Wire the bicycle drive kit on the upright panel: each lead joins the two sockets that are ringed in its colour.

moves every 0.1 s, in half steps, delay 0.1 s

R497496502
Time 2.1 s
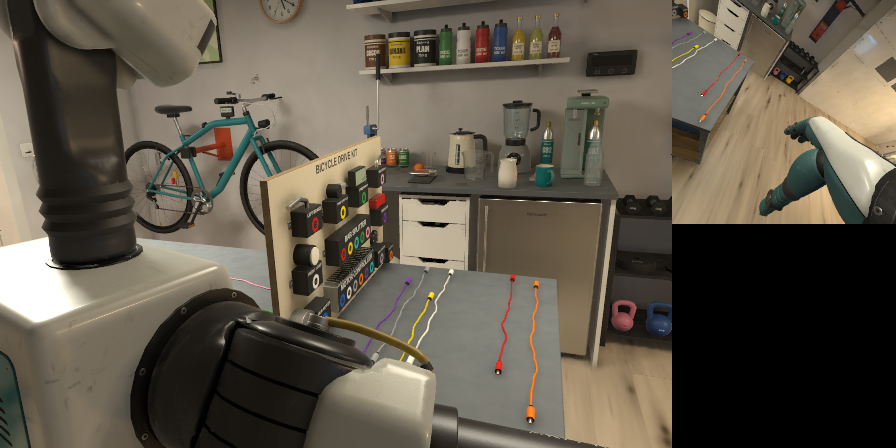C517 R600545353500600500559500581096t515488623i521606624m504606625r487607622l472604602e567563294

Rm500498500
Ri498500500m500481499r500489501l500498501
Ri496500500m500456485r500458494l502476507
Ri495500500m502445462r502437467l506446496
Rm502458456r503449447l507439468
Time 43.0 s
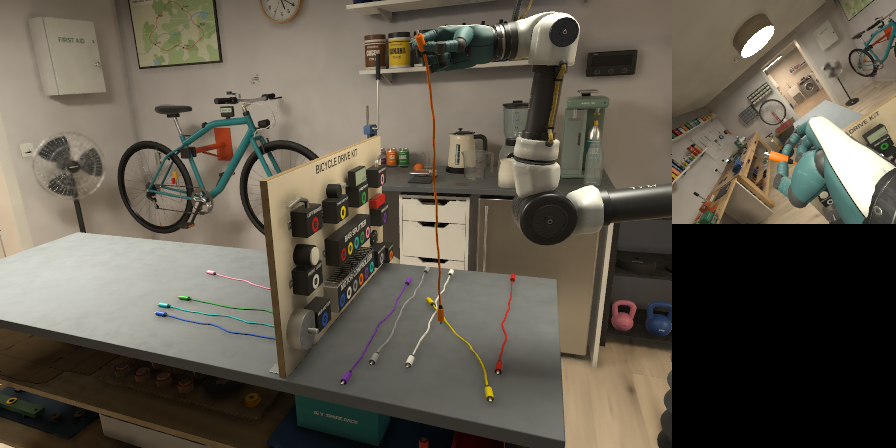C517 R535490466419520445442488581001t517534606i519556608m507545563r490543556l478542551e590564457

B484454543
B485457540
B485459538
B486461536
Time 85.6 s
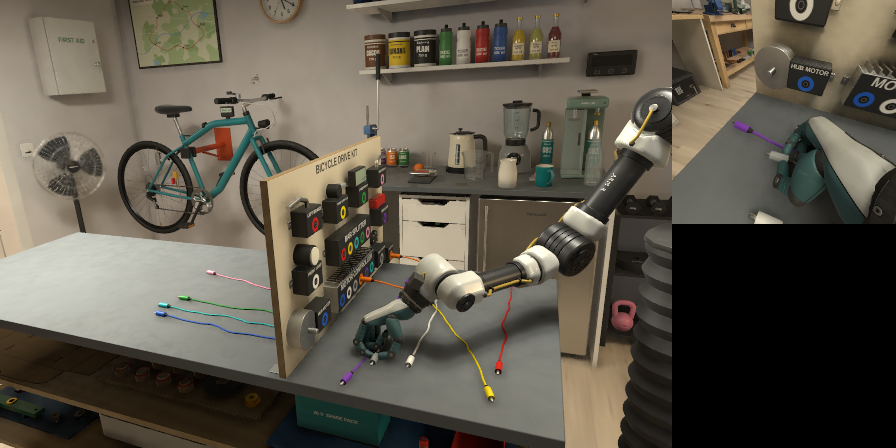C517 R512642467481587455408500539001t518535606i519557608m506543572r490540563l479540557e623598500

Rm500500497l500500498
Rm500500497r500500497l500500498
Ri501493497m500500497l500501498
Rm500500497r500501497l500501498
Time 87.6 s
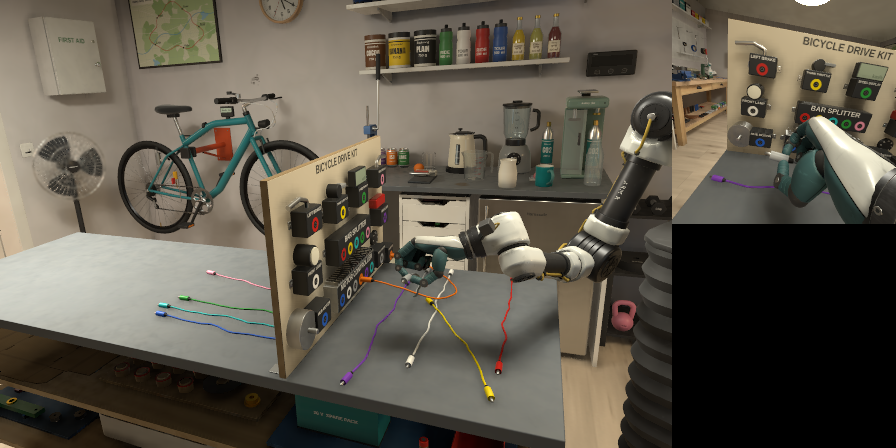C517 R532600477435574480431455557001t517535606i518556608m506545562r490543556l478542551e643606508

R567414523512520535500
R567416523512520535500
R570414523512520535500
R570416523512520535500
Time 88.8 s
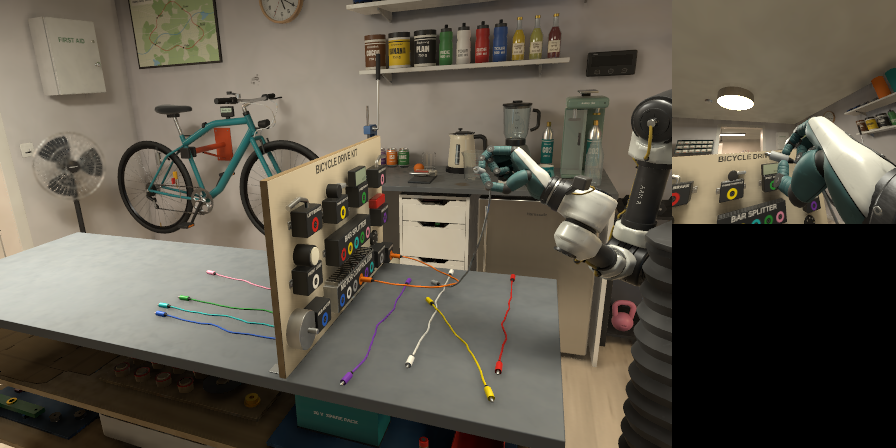C517 R572548492404513526504417556001t517535606i519556608m506545562r490543556l478542551e664610508

R570416507509520534500
R568416504510520536500
R564412501507520535500
R559408497505520536500
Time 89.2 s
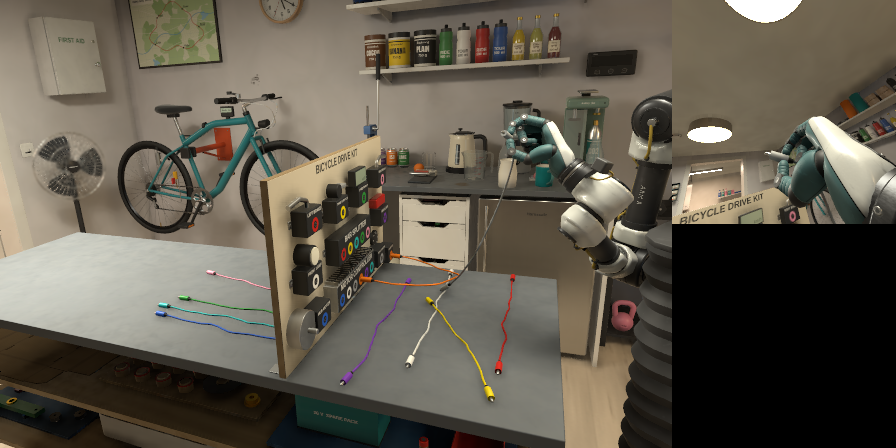C517 R585531494409489539531418549001t517535606i519556608m506545562r490543556l478542551e663610506

R530406487499518533500
R485408472495512531500
R444420457490504522500
R419438446487498513500
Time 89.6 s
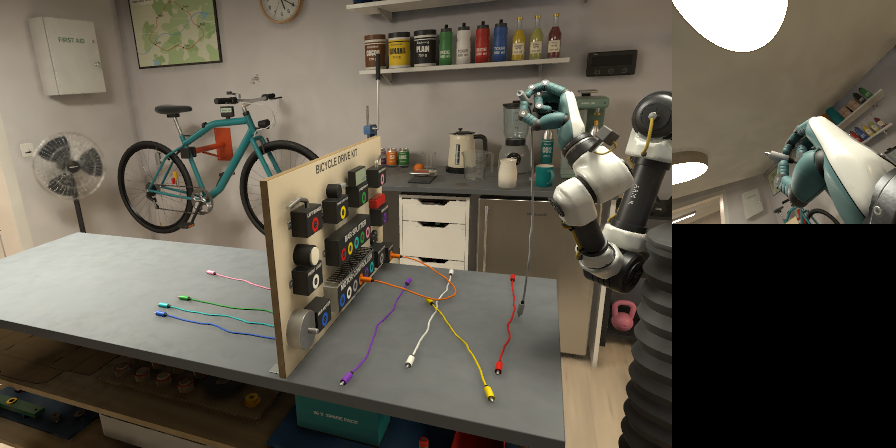C517 R589513492418471549552428545001t517535606i519556608m506545562r490543556l478542551e649609496

R408454441483492503500
R408462436482488497500
R411468432480486493500
R410474431479484492500
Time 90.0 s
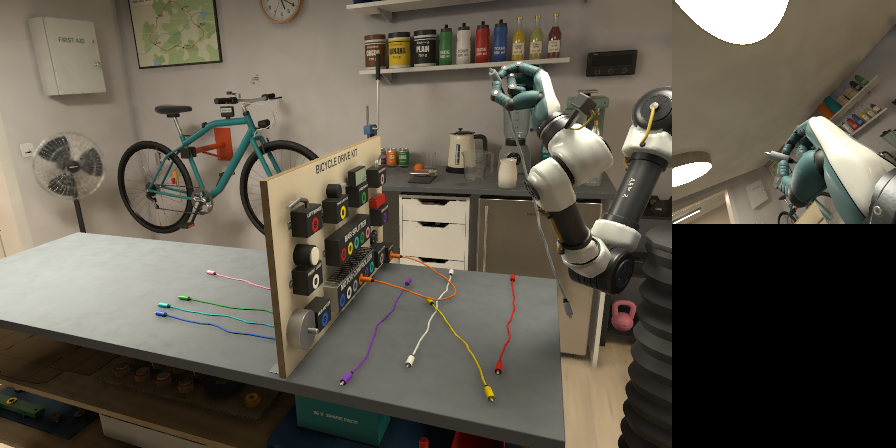C517 R570504480416475548551435556001t517535606i519556608m506545562r490543556l478542551e631600477

R411478430479484492500
R410484428479482489500
R412490427477482486500
R412496427475478485500
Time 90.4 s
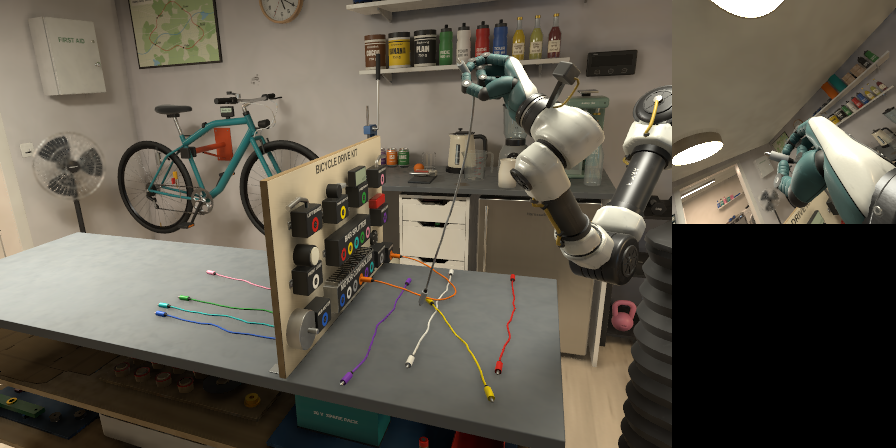C517 R552501466410487542541442570001t517535606i519556608m506545562r490543556l478542551e623587461

R419506434472478484500
R427522444470478481500
R440546466469480479500
R458570492469480479500
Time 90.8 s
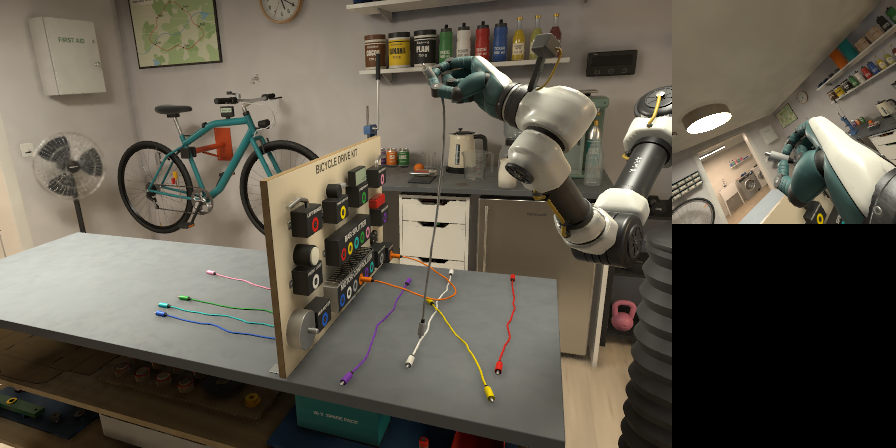C517 R535504453405504530525453585001t517535606i519556608m506545562r490543556l478542551e617575451

R475590520471482478500
R490598541472484480500
R501596556474488480500
R509590569477490481500
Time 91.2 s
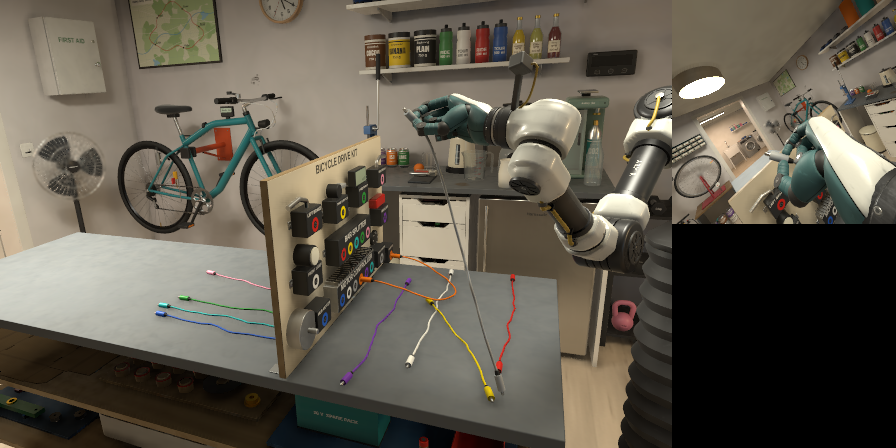C517 R530523457404522516509469595001t517535606i519556608m506545562r490543556l478542551e619578453

R514584578480492482500
R516578581482494485500
R517576583485494486500
R518574585486494485500
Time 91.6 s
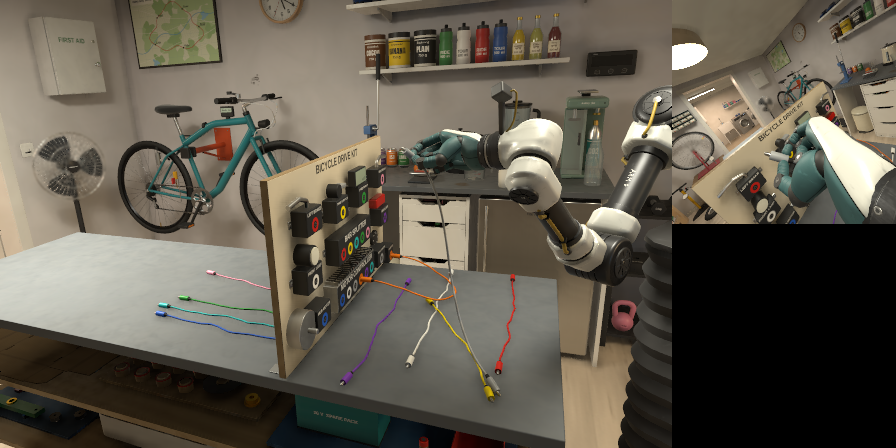C517 R532541473406534506500481598001t517535606i519556608m506545562r490543556l478542551e622589465

R519574586486496485500
R519574586486498485500
R518576585488498484500
R515574584490500483500
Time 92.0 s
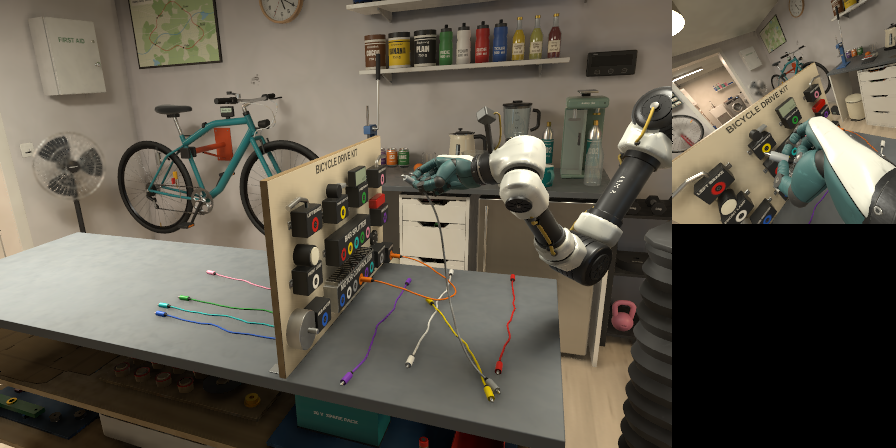C517 R535557489410543500495491599001t517535606i519556608m506545562r490543556l478542551e625598486

R514576582490502480500
R513576583490502480500
R511578580492504479500
R509580581494508478500
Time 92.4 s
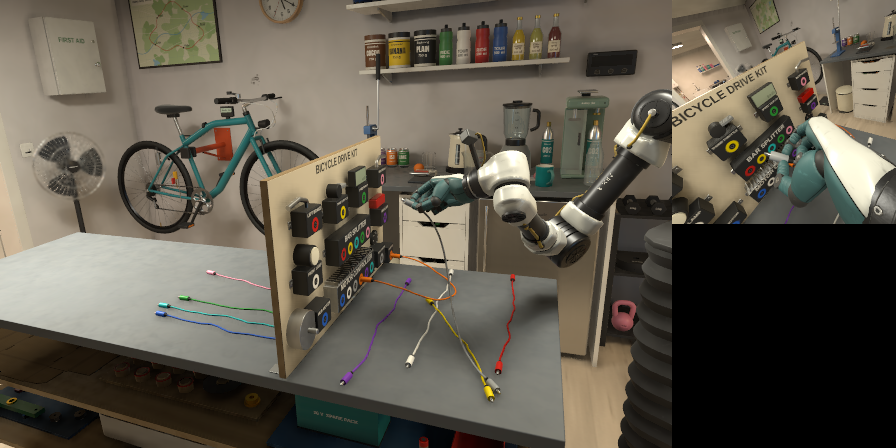C517 R537573506416554496495498600001t517535606i519556608m506545562r490543556l478542551e628599515

R510578578494512478500
R510578578494514478500
R511576580495516475500
R511576580496520474500
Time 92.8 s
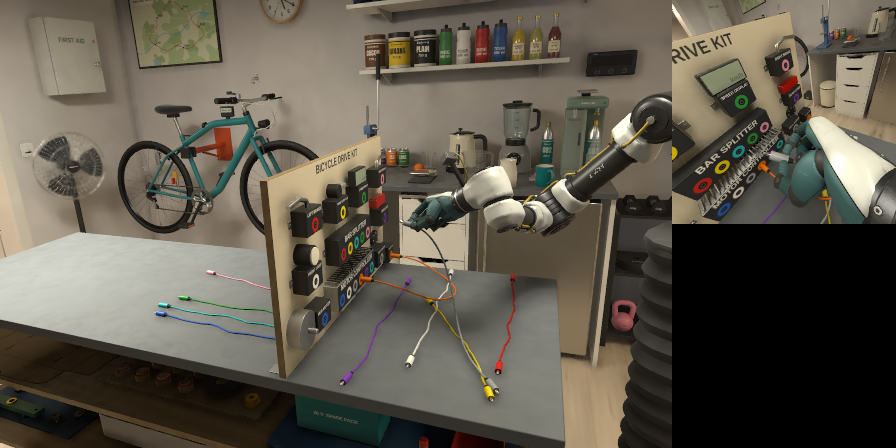C517 R539590522424566500503503600001t517535606i519556608m506545562r490543556l478542551e632589541

R516574581496524474500
R520572581495528473500
R524566583496530474500
R526564582496532474500
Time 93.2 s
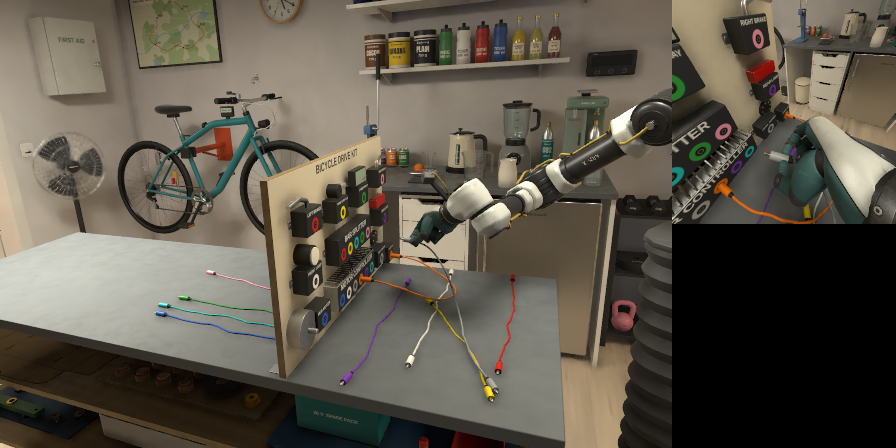C517 R543605539438578509520504598001t517535606i519556608m506545562r490543556l478542551e632576555

R530562582497534476500
R533558578499534479500
R519554570501530486500
R492548556499520491500t501509495i502491495
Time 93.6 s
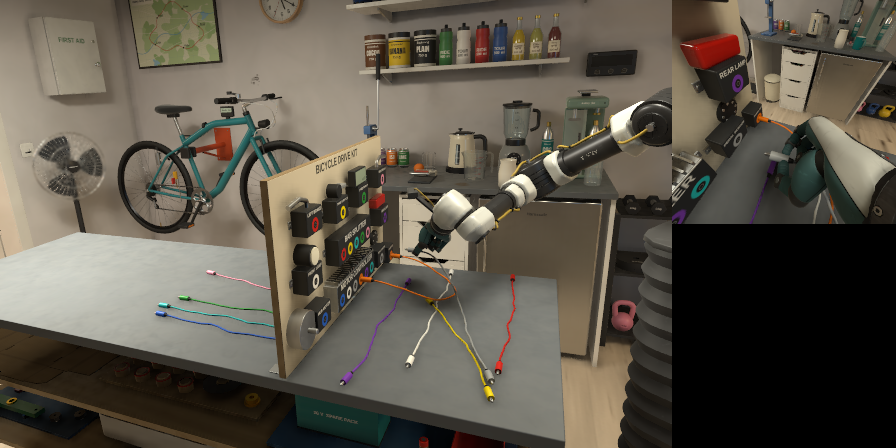C517 R549618556453586521542501591001t517535606i519556608m506545562r490543556l478542551e631570559

R468538536t501508496i502492496
R459526517t501509495i502491495
R461516509t501510494i501490494
R467508508t502511494i501489494
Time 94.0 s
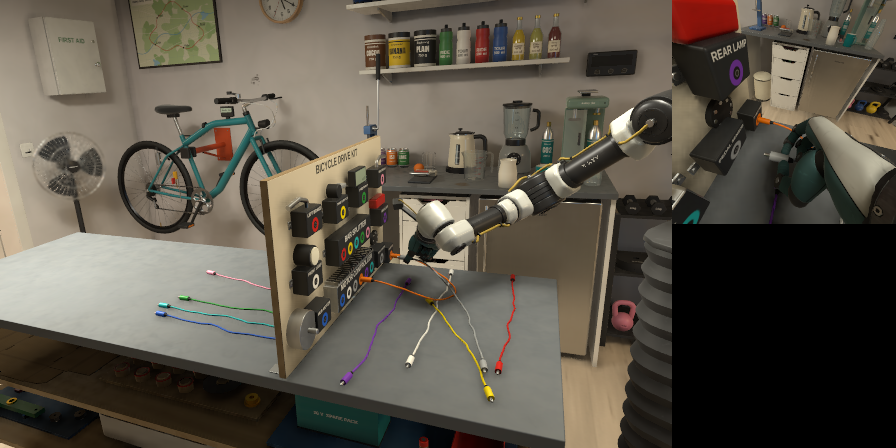C517 R543626564457588523548500588001t517535606i520557608m506545562r490543556l478542551e630578551

R478504506
Rt501508496i501492496
Rt501505498i498495498
hold
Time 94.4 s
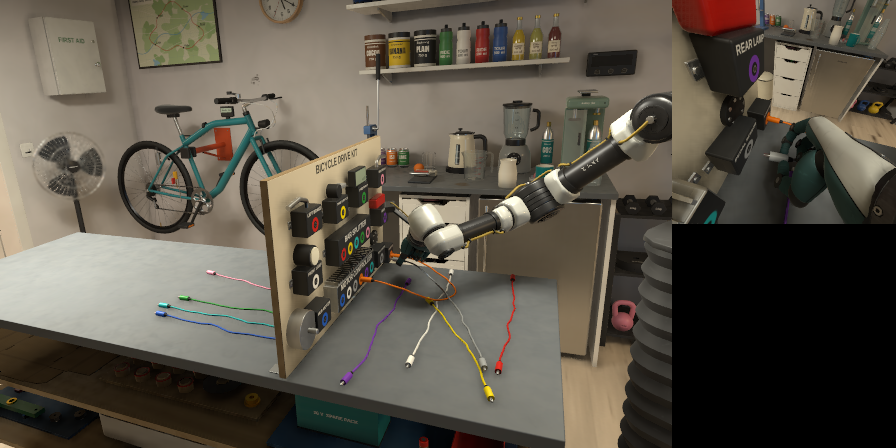C517 R539627565457587523547500588001t516535606i521556608m506545562r490543556l478542551e627582546

Ri499495497
hold
R497496502500504500500
R484494505500516500500
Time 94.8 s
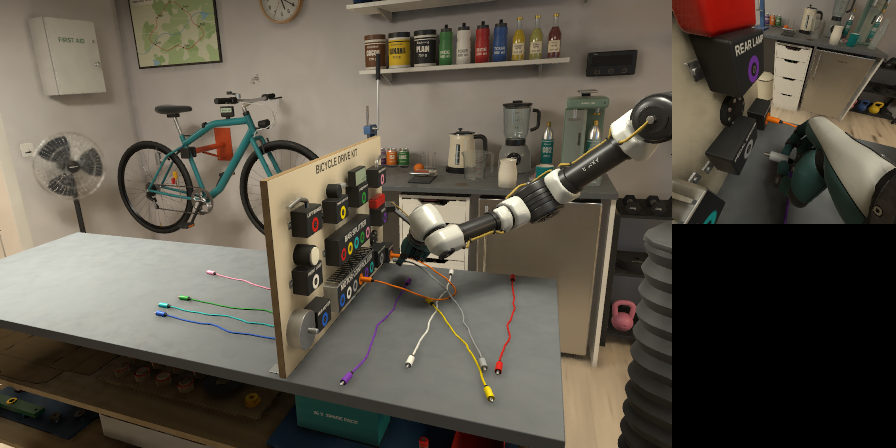C517 R539627565457587523547500588001t517535606i518557608m506545562r490543556l478542551e627582546

R475496505500522500500
R476496503500516500500
R488496503
R497496502
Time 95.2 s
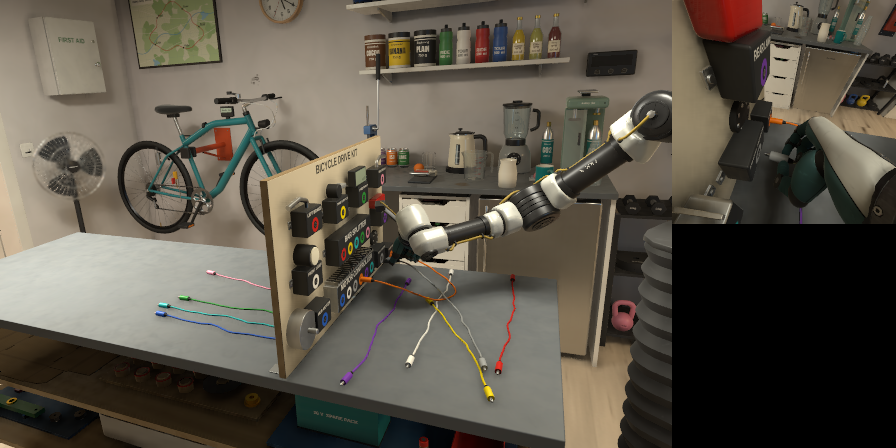C517 R535627566460588527557500582001t517535606i518557608m506545562r490543556l478542551e621584537

R503496501500500500500
hold
hold
R500496500500492500500
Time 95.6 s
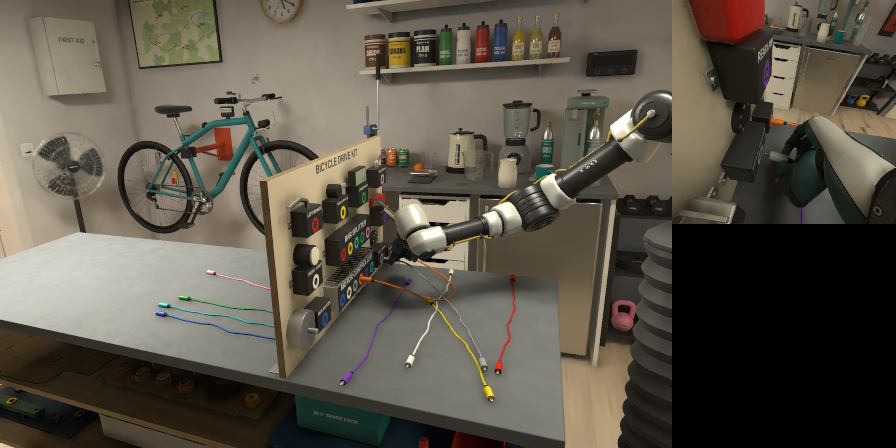C517 R535627567460588527557500582001t517535606i518557608m506545562r490543556l478542551e620583536

R498498501500486500500
R495498503
R492496502
R489496502
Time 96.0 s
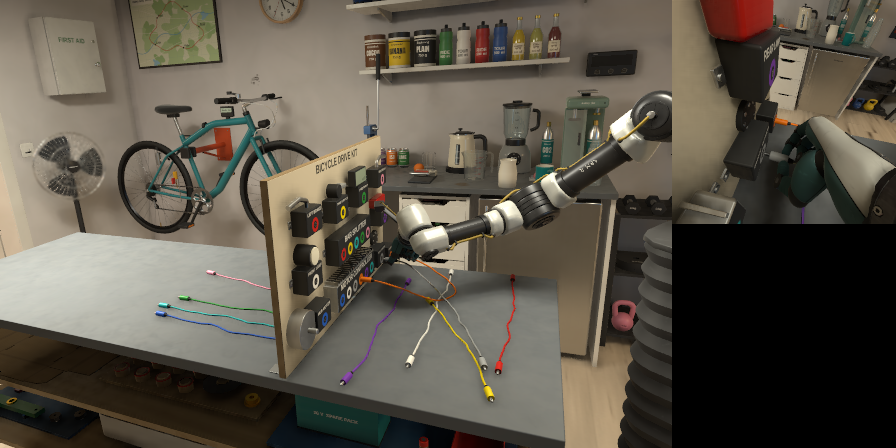C517 R534627567459588525552500586001t517535606i518557608m506545562r490543556l478542551e621583538

R491496501
R494496501t501506497i501494497
Rt501507497i501493497
Rt502508496i502492496
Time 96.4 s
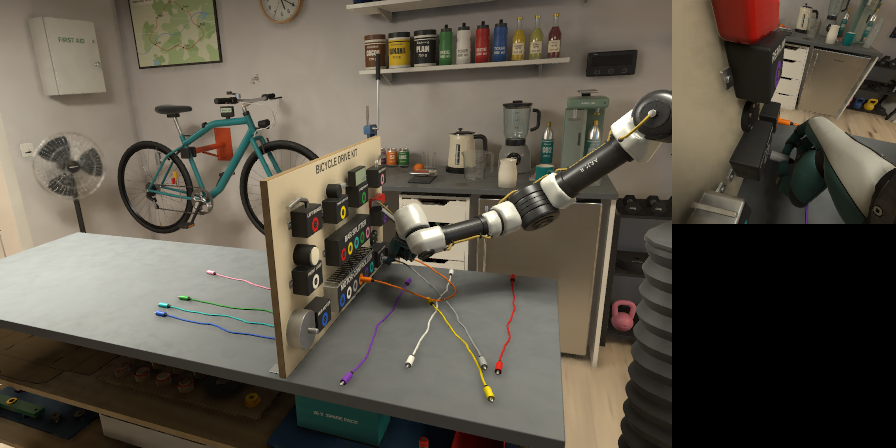C517 R532627568459588525552500586001t516535606i518557608m506545562r490543556l478542551e620583536

Rt502509496i502491495
Rt502510495i502490494
R497494499t502512494i502488493m500500501
R489494502t504519489i504481488r500500501
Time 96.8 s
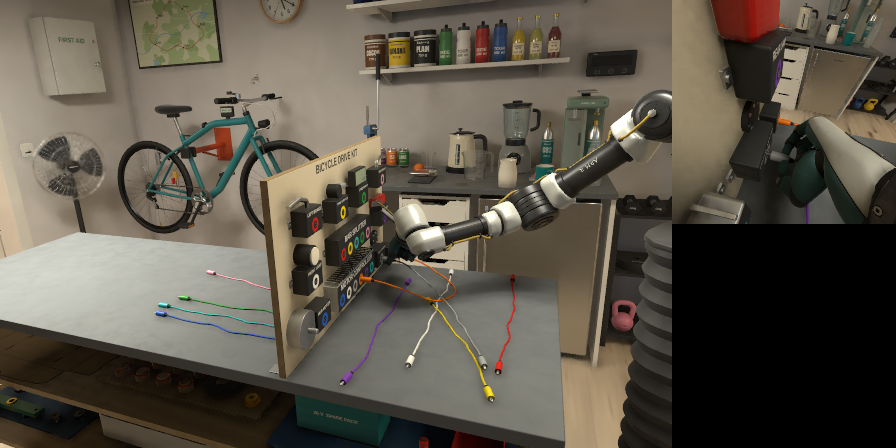C517 R532628568459588525552500586001t516535606i519557608m506545562r490543556l478542551e620583536

R483492503t505523485i505478484
R479492503
R477492504r500500499
R480492502m500500499
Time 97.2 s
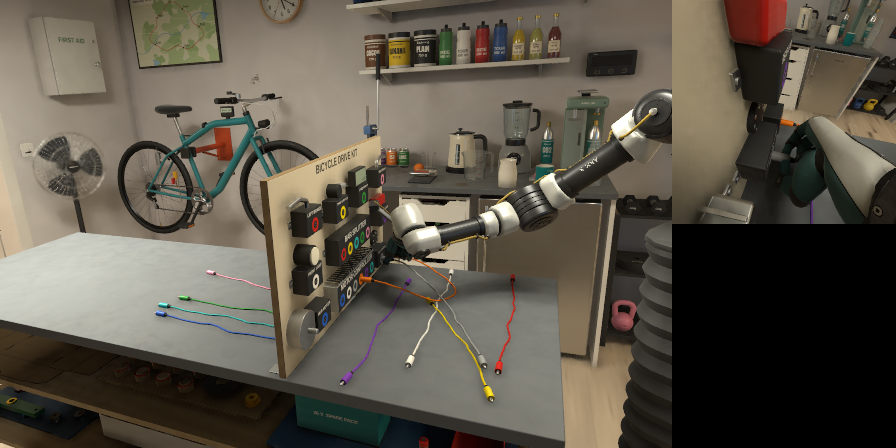C517 R531627568459588525552500585000t515537605i518557608m506545563r490543557l478542551e618583534

R483492503501498502500
R491494501
R498494501
R500494500
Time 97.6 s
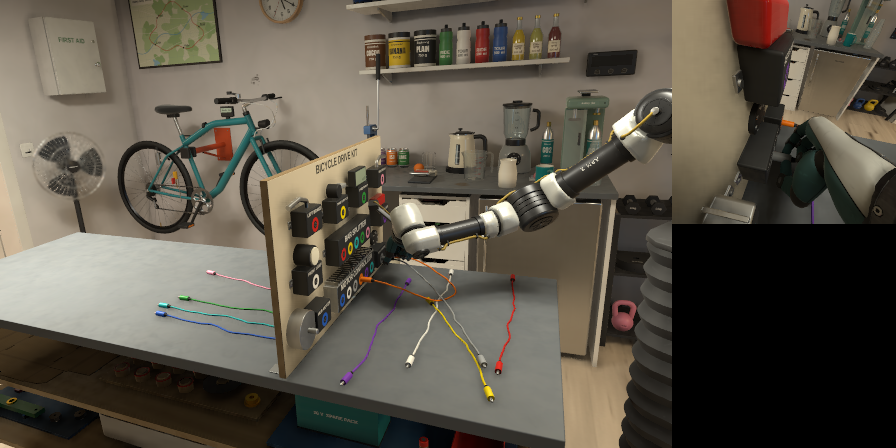C517 R530627569459588525552500586000t514537605i518557608m506545562r490543556l478542551e617583533

hold
hold
R501494497t505518489i504481487
R502494496t502507496i502492496
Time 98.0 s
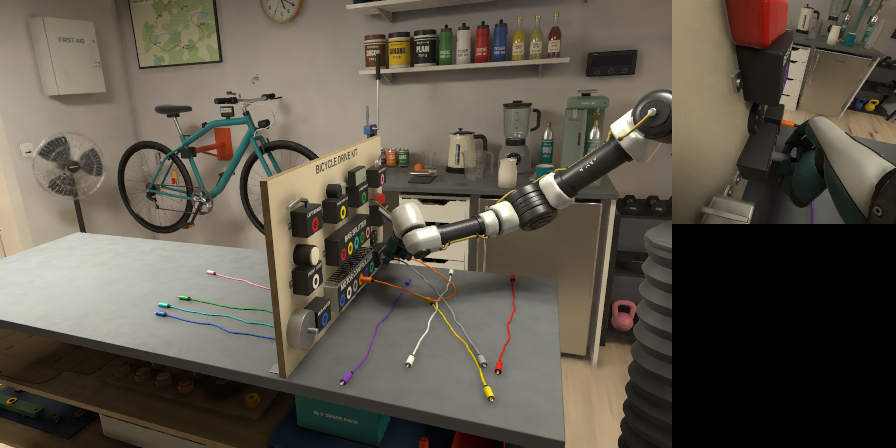C517 R531627569459588525551500586000t514537605i519557608m506545562r490543556l478542551e618583535

R503494498t500499500i500501500
Rt499497500i499503500
R503494498t499495501i499505500
R505492497t501493500i499507499m500499505r500499502l500499501
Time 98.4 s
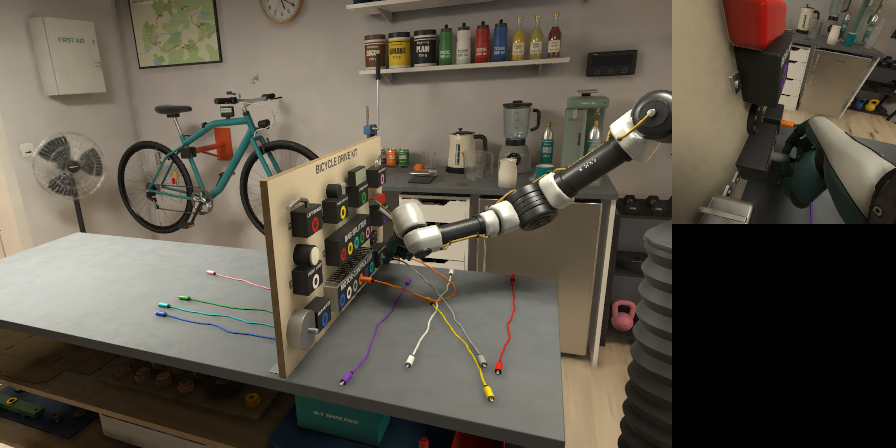C517 R531627568458588525551500586003t514534606i518560608m506545562r490543556l478542551e619583536

R505490497t502496500i499505499m500499506r500498506l501498505
R507486496t503499500m500500506r500498504l500498504
R512478493i500499500m500500506r500497504l501499506
R517466490i500499500m500500505r500498503
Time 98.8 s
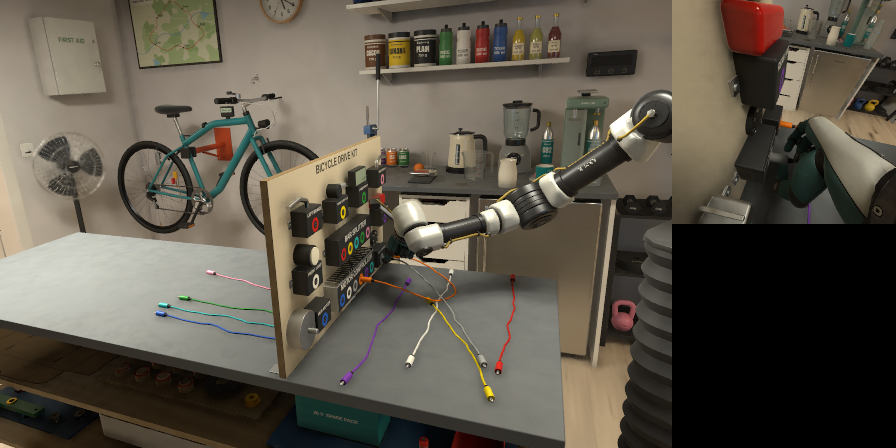C517 R531625568458588525551500586010t516530606i517565607m506544569r490541561l478540555e619582537

R526450482500498500500m500499504r500499503l501499504
R530440473500492500500t501498500i500502500m500500502r500500502l500500502
R530456456500480500500r500500502l500500501
R524478446499468498500m500500501
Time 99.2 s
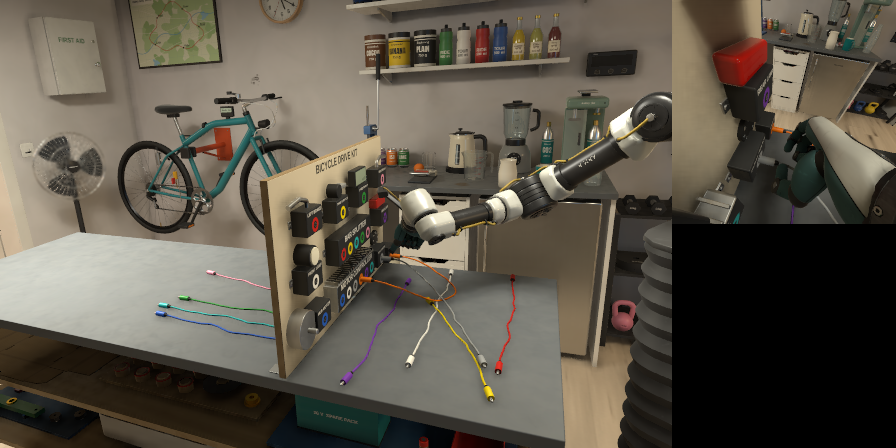C517 R536616564457587524548500588010t517529606i518565608m506544573r490539564l479539559e623579545

R515494440499460498500r500501501
R508498439501458497500r500501501
R505500441501458497500
R502500441498458497500
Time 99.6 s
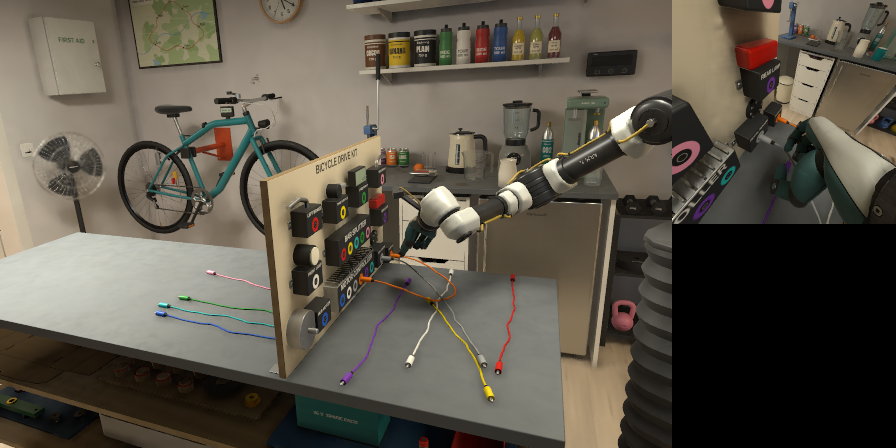C517 R539615552454588512524499597012t518528606i518566608m506544574r490540565l479539559e628575553

R499500444499458498500
R499500444499458498500
R499502444499458498500
R500502442499458498500
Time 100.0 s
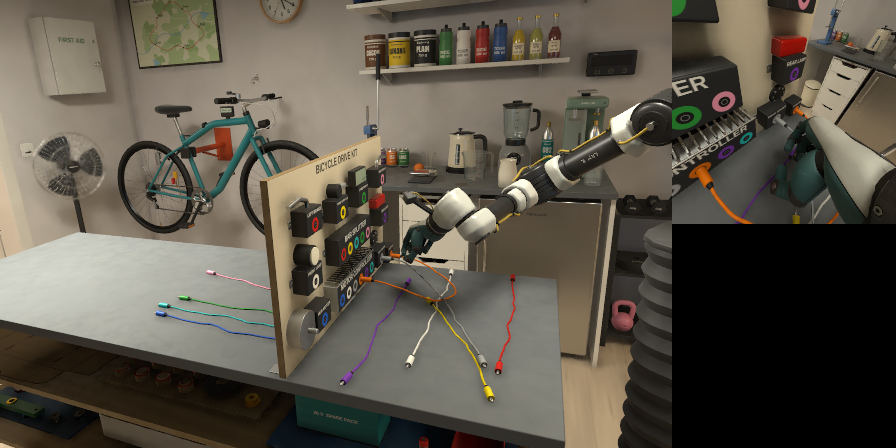C517 R539616541454589498495500600012t518528606i518566608m506544574r490540566l479539559e632573557

R500504442499460498500
R501504443499458498500
R501504443499458498500
R502504445499458498500
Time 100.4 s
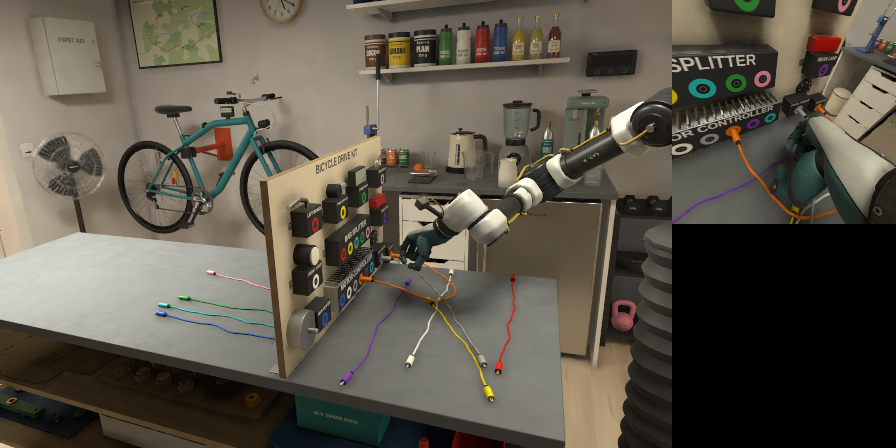C517 R539617530457589485468500595012t518528606i518566608m506544574r490540566l479539559e634572559

R504504444499460498500
R504506444499458498500
R504506444499458498500
R505508446497458499500
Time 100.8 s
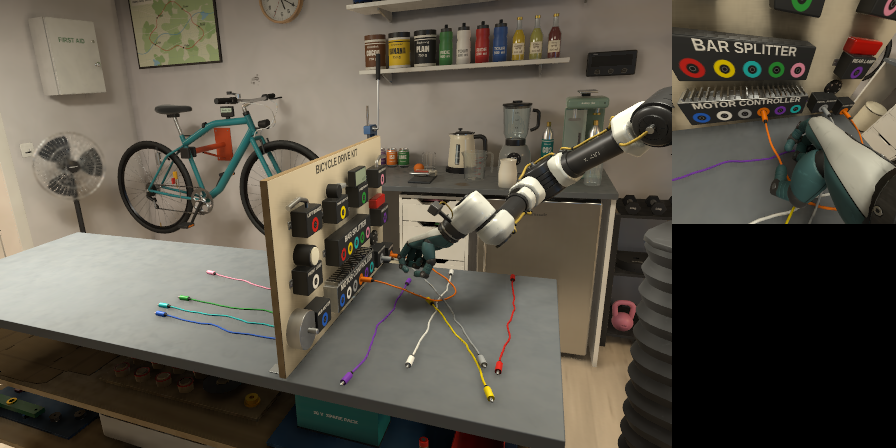C517 R540619519464590473442501582012t518528606i518566608m506544574r490540566l479539559e635571560

R508508447498460501500
R510510447498460501500
R511510449498458501500
R512510451498458501500
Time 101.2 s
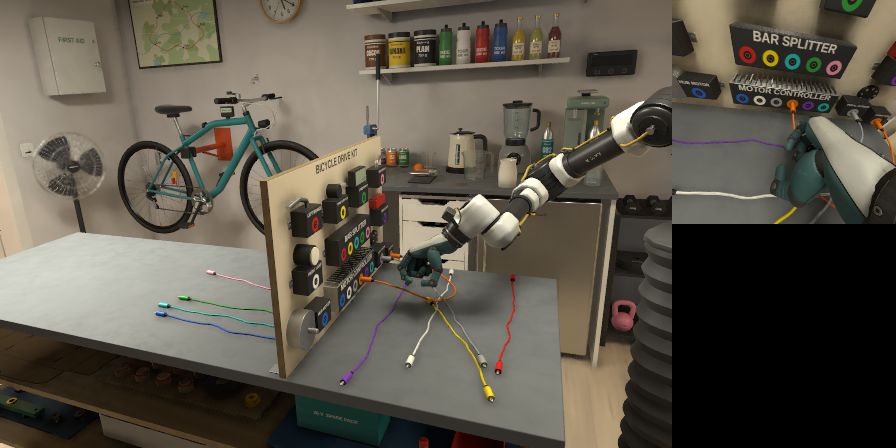C517 R542621508473589464422502563012t518528606i518566608m506544574r490540566l479539559e637572561

R513508452498458501500
R516510453497460502500
R518508456497460502500
R520508460497462502500
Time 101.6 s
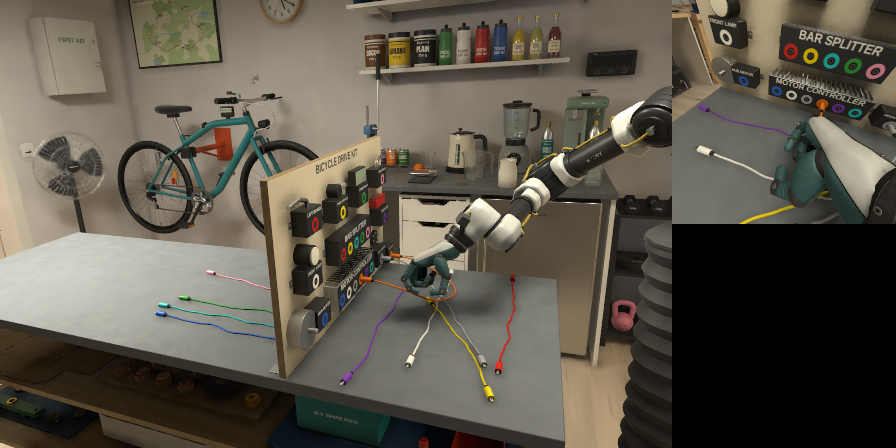C517 R545623499484588456408502538012t518528606i518566608m506544574r490540566l479539559e638572561

R517504466498468504500
R514504473498476504500
R511502479499482503500
R508500486498486501500
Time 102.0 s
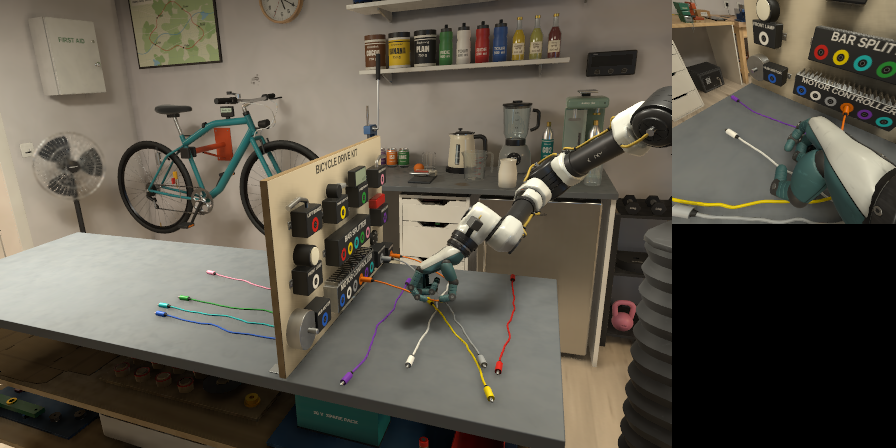C517 R548625493491588452402500519012t518528606i518566608m506544574r490540566l479539559e639571562

R504500491
R502500496500498500500
hold
R501496497
